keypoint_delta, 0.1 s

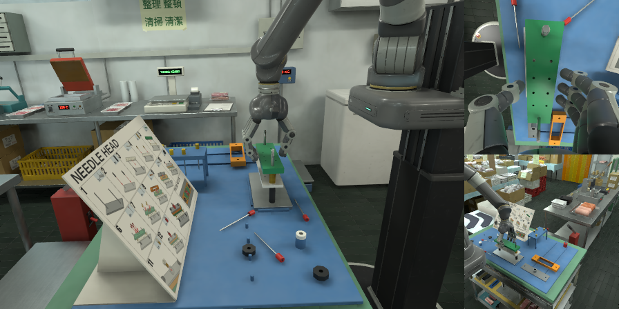R 99 310 847, 0 100 -1, -100 0 -2, 65, tips 0 -45 176, 30 43 179, 0 43 178, -30 43 178. Base. Camera 458, -1 35 94, 100 3 0

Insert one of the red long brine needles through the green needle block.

R500483500504501500495501500i500501500m500501500r500501500 B500500500
